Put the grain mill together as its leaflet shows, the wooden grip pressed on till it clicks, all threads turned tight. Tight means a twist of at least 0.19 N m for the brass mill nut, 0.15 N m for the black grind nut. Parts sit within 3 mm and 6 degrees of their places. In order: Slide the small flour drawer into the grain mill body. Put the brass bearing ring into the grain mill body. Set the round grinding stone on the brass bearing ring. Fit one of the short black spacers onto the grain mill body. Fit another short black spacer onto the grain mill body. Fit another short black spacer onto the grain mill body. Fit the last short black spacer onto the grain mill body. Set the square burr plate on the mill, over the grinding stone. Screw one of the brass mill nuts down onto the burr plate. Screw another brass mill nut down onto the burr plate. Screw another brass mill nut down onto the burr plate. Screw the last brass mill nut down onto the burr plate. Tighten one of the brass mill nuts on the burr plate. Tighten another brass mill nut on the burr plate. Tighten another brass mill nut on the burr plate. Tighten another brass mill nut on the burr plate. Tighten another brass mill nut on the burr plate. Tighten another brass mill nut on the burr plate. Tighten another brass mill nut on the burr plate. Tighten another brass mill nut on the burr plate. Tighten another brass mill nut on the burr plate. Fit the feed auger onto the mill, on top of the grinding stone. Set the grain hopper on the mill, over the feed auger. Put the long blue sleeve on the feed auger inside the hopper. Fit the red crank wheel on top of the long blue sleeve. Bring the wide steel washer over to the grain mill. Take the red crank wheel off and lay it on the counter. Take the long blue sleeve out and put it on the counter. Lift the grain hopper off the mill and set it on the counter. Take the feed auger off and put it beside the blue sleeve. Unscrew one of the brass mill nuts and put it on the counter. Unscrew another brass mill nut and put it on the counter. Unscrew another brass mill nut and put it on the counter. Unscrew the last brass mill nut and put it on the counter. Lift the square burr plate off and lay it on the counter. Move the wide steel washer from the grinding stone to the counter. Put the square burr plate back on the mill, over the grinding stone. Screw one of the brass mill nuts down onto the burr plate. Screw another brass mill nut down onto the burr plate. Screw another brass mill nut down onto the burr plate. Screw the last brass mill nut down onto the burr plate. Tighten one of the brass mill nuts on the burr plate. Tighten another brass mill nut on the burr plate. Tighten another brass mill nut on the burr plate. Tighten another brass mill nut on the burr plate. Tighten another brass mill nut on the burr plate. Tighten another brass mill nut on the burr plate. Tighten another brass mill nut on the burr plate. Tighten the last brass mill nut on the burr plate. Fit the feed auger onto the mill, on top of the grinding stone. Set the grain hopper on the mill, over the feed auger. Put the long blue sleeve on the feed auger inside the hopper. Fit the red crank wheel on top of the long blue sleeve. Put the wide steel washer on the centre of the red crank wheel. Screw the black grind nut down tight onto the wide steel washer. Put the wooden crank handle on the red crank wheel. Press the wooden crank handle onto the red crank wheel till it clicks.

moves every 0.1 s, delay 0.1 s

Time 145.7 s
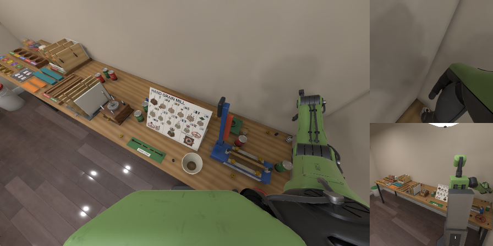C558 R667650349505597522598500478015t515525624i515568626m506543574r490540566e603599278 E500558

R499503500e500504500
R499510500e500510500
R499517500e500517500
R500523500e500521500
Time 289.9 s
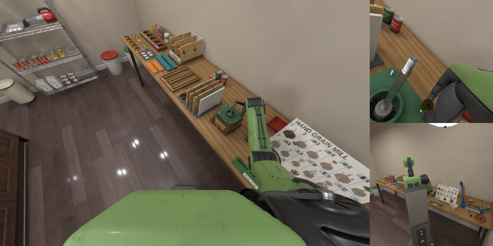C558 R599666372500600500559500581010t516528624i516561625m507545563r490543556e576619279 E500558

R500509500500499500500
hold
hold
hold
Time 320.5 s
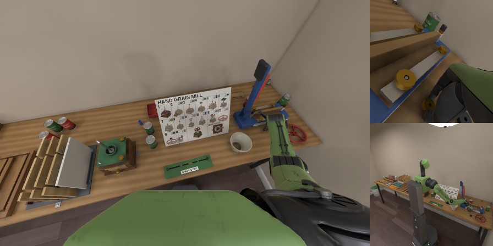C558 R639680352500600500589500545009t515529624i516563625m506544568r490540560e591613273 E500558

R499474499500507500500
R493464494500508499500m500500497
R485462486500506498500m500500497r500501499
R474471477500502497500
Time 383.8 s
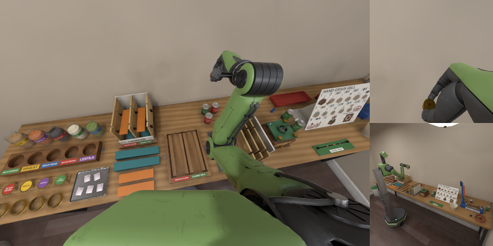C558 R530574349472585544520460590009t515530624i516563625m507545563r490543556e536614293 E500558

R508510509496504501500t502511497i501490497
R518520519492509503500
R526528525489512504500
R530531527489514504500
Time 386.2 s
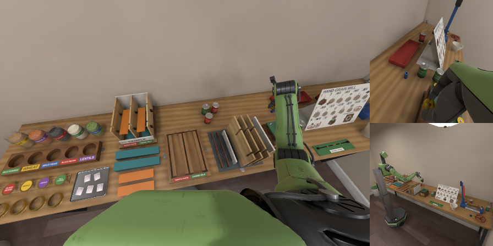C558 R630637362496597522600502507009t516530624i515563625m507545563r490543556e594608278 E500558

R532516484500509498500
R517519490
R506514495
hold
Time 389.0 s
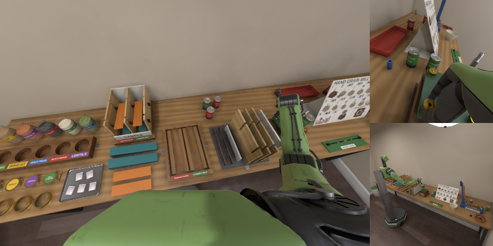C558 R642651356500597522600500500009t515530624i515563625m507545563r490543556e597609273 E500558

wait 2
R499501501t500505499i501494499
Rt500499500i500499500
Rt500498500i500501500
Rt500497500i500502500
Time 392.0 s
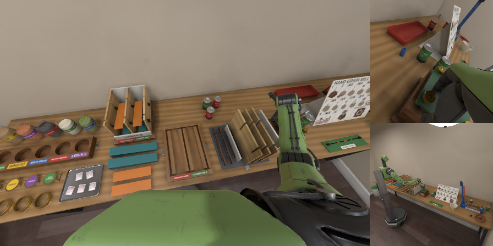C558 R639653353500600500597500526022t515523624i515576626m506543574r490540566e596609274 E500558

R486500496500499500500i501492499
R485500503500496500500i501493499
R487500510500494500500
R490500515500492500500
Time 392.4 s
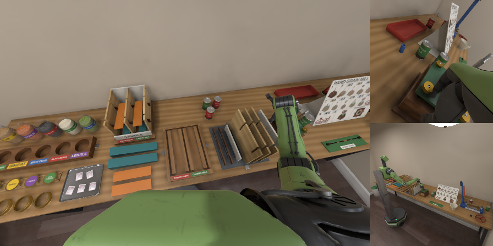C558 R634653351500600500596500527019t515523624i514570625m506543574r490540566e595611272 E500558

R496500518500492500500i501499500
R502501517500494500500i500502501
R509501513i500503501
R513500507500500500500i500504501
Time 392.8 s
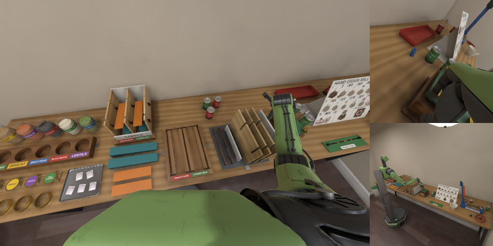C558 R633653356500600500594500535016t515523624i516565624m506543574r490540566e594610274 E500558

R513500500500503500500i500504500
R512500495500505500500i499504500
R510500489500507499500i498506501
R508500484500508499500
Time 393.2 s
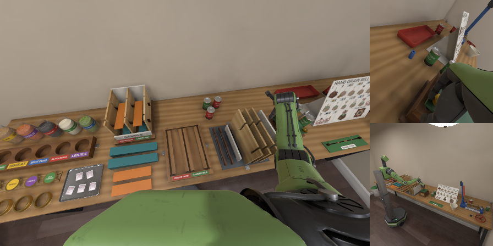C558 R638653357500600500595500532018t515523624i517569625m506543574r490540566e596608276 E500558

R502500481499507500500
R495501482499506500500i498497499
R488501489i499495499
R486501497500499500500i500495499
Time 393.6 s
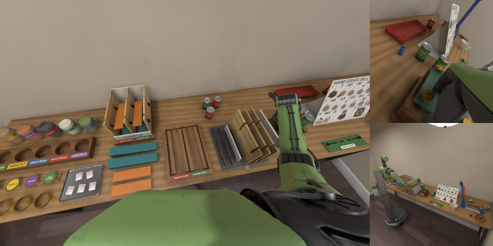C558 R638653352500600500597500524021t515523624i514575626m506543574r490540566e596609274 E500558

R486500504500495500500
R488500508500493500500i501496500
R490500514500492501500i501494500
R493500520500492500500i501494500
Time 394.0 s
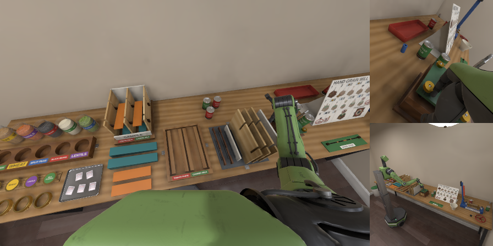C558 R634653351500600500596500528021t515523624i514574625m506543574r490540566e595611272 E500558

R499501523500493500500i501499500
R507503517
R513502508i500503500
R514500499500502500500i500503500
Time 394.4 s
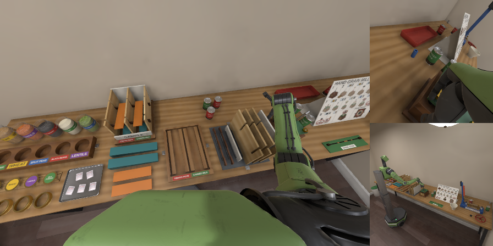C558 R634653357500600499593500536018t515523624i516567625m506543574r490540566e594609275 E500558

R512499493500505500500i499504501
R510500490500507500500i499505501
R508500485500508499500i498505501
R504500480500508500500i498503500
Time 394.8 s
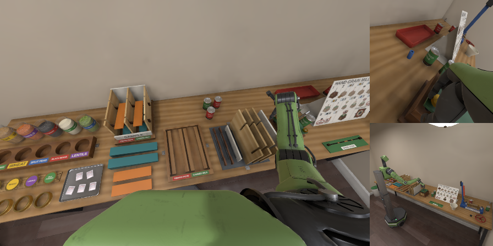C558 R639653357500600500595500531019t515523624i517570626m506543574r490540566e596608276 E500558

R496501481499506500500i498498499
R489501487i498495499
R485501497500499500500i499496499
R485500505500496500500i500496500
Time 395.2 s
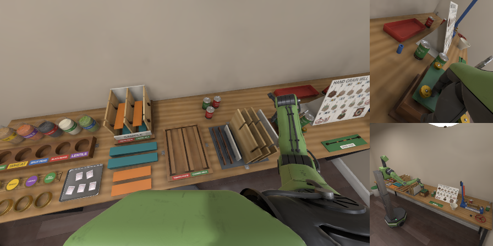C558 R637653351500600500597500524021t515523624i514574625m506543574r490540566e596610273 E500558

R488500509500494500500i501497500
R490500514500492500500i501495500
R494500519500492500500i501495500
R500501522500493500500i501500500
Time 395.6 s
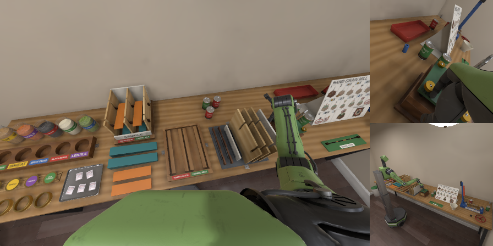C558 R633653353500600500595500530018t515523624i514569625m506543574r490540566e595611273 E500558

R508503517i500503501
R513502509i500504500
R514500499500503500500i500503500
R512500493500505500500
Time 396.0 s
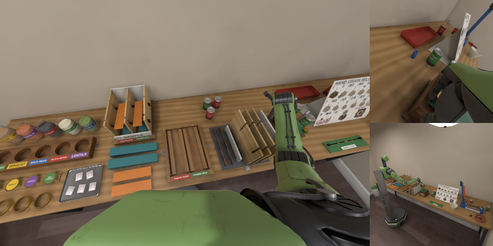C558 R635653358500600500593500536018t515523624i515568625m506543574r490540566e594609276 E500558

R509500490500507500500i499503501
R508500485500508499500i498504501
R503500481499507500500
R496501481499506500500i498497499
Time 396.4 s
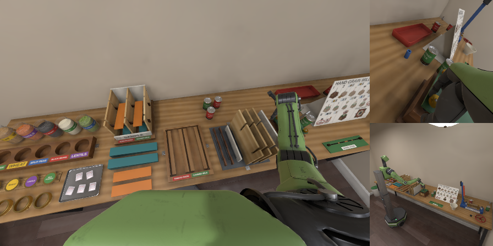C558 R639652355500600501596500528021t515523624i516575626m506543574r490540566e596608274 E500558

R488501488i498494499
R485501496500499500500i499495499
R485500505500495500500
R488500509500493500500i501497500
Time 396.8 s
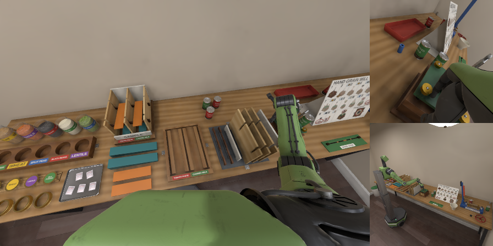C558 R636653351500600500597500524020t515523624i514573625m506543574r490540566e596610272 E500558

R491500514500492500500i501496500
R495500519500492500500
R501502519500494500500
R508503515i500505501
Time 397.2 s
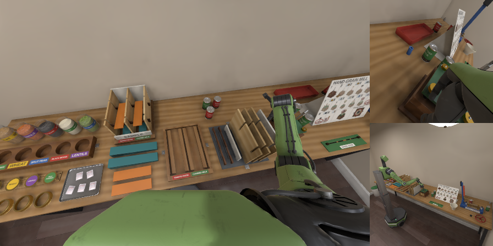C558 R633652355500600500594500534017t515523624i515566625m506543574r490540566e595611274 E500558

R513501508500500500500
R514500500500503500500i500504500
R512500494500505500500
R510500490499507500500i499504500
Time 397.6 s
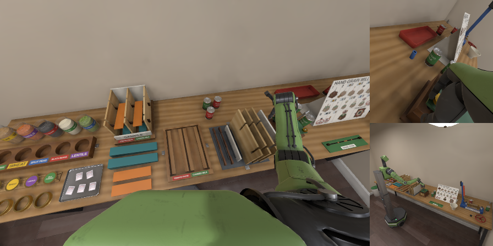C558 R636653358500600500594500535018t515523624i516569625m506543574r490540566e594609277 E500558

R507500485499508500500
R502500481500507500500i498500500
R495501483500505500500
R489500488i499494500
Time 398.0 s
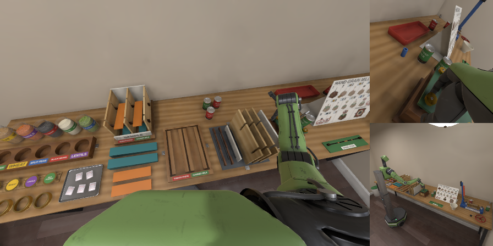C558 R639653353500600500597500526022t515523624i515577626m506543574r490540566e596608274 E500558

R486500497499499500500i499494500
R485500504500496500500
R488500509500494500500i500496499
R490501514500492500500i501494499
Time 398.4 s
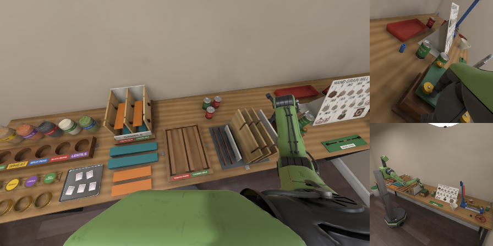C558 R635653351500600500597500526021t515523624i514574626m506543574r490540566e596611271 E500558

R495501519500492500500i501496499
R501502519500494500500i500501500
R508502514i500504501
R512500507i500504501
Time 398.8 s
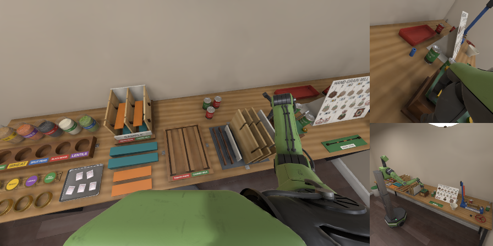C558 R633653356500600500593500535017t515523624i515567625m506543574r490540566e594610275 E500558

R514499499500502500500i500504501
R513500495500505500500i499504500
R511500490500507500500
R508500484500508500500i498504500
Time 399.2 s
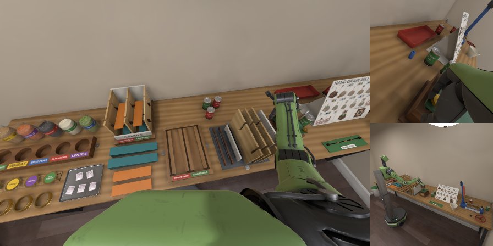C558 R638653357500600500595500532019t515523624i516570625m506543574r490540566e596608276 E500558

R502500481499507500500i498501500
R495500482499506500500i498497500
R493500490i499495500
Ri500495500
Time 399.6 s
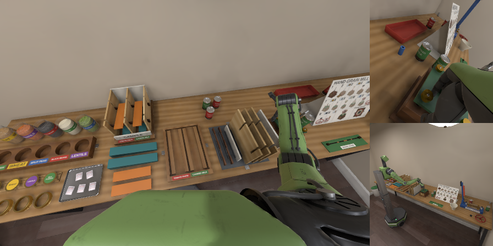C558 R638653352500600500597500524021t515523624i514575626m506543574r490540566e596609274 E500558

R499501502500500500500
Ri501498500
R499500500i501498500
R493500500500499500500
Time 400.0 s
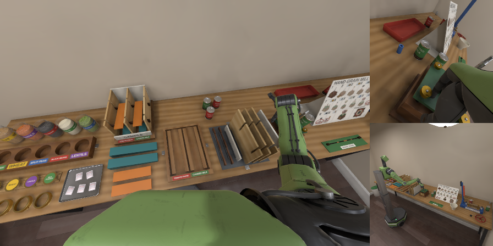C558 R638653351500600500597500523020t515523624i514572626m506543574r490540566e596609273 E500558

R488501500500498500500
R486501503500495500500i501497499
R487501508500493500500
R490500514500492500500i502495499
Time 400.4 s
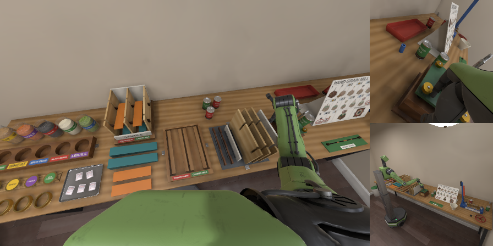C558 R635653351500600500597500526021t515523624i514574626m506543574r490540566e596611271 E500558

R495500519500492500500
R502502518500494500500
R508502513i500502501
R512500506500500500500i500503501
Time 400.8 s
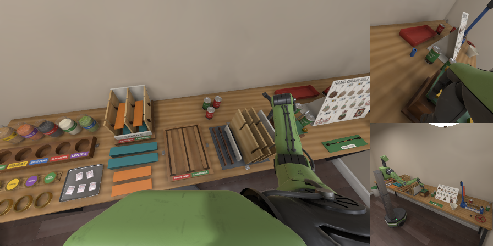C558 R633653356500600500594500535018t515523624i516567625m506543574r490540566e594610274 E500558

R513500500500503500500i499502500
R513500495500505500500i499502500
R511500490500507499500i498504500
R507500484500508499500
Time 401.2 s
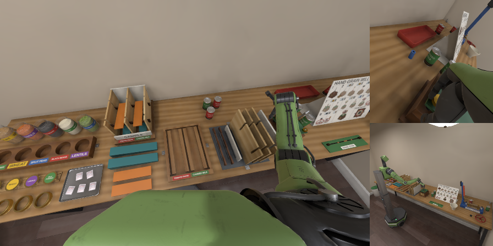C558 R638653358500600500594500533018t515523624i516569625m506543574r490540566e595608277 E500558

R502500480499507500500i498501500
R494500483499505500500i498496500
R488500489i499494500
R486500497500499500500i500495500
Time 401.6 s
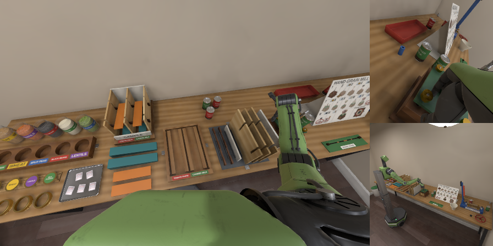C558 R638653352500600500597500525021t515523624i514575626m506543574r490540566e596609274 E500558

R486501503500496500500i501495500
R488500508500494500500
R490500514500492500500i501494499
R495501519500492500500
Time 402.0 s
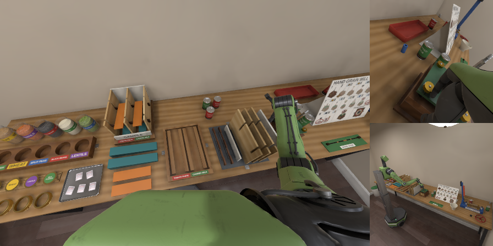C558 R633652352500600500596500529018t515523624i514568626m506543574r490540566e595611273 E500558

R501502518500494500500
R508502513i500503500
R512500507500500500500i500504500
R514500499500503500500i500504501
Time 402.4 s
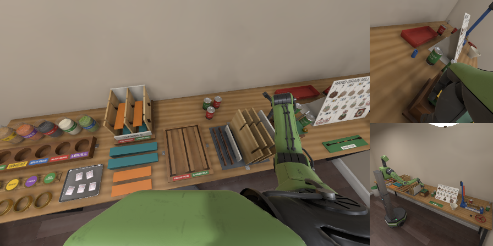C558 R634653357500600500593500536017t515523624i515567625m506543574r490540566e594610275 E500558

R513500494500505500500
R511500489499507500500i499504501
R507500484499508500500i498503500
R501501481499507500500
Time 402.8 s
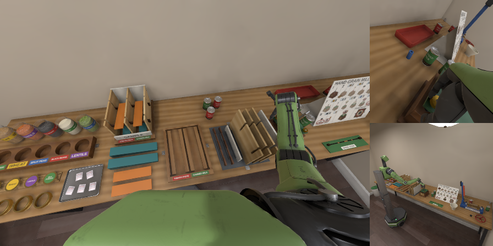C558 R639652357500600500595500531020t515523624i516572626m506543574r490540566e596608276 E500558

R495501482500506500500
R488501489500503500500i499494499
R485500496500499500500i500495499
R486500504500495500500i500495500
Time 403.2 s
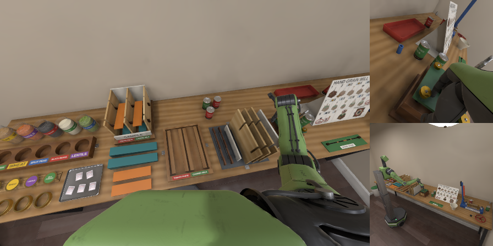C558 R637653351500600500597500523021t515523624i514574625m506543574r490540566e596610273 E500558

R488500508500493500500
R491500513500492500500
R496501517500493500500
R502501518500495500500i500502500
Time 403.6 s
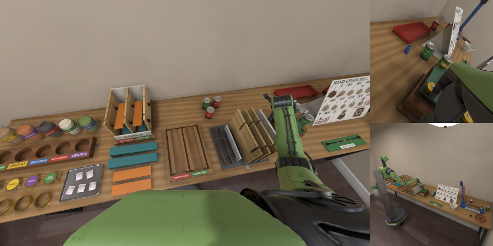C558 R633652353500600500595500531018t515523624i515567625m506543574r490540566e595611273 E500558

R508502514500497500500i500504500
R512501507500499500500i500504500
R514500500500502500500
R513499494500505500500i500503501
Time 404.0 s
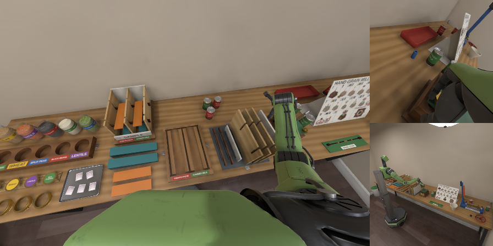C558 R635653358500600500593500536018t515523624i515568625m506543574r490540566e594609276 E500558

R511500489500507500500i499504501
R507500484499508500500
R501500481499508500500i498501500
R494501483i498497499
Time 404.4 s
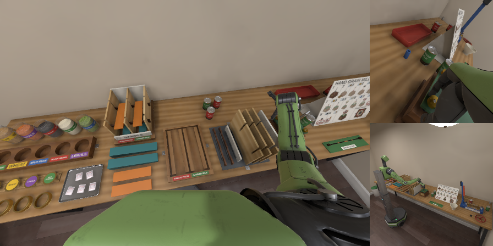C558 R639652355500600500596500528022t515523624i516575626m506543574r490540566e596608275 E500558

R489501489500503500500i499494499
R486501497500499500500i500494499
R485500503500496500500i500495499
R487500508500493500500
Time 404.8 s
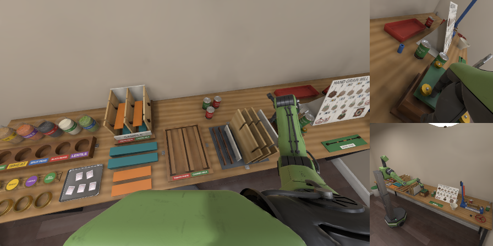C558 R636653351500600500597500524021t515523624i514574625m506543574r490540566e596610272 E500558

R491500514500492500500i501496500
R496500518500493500500
R502502518499494500500i500502501
R508502513i500503501
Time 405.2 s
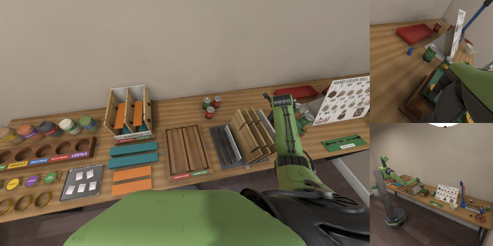C558 R633652355500600500594500533017t515523624i515566625m506543574r490540566e595611274 E500558

R511500507500500500500i500503500
R513500499500503500500
R513500495500505499500i499503500
R511500489500507499500
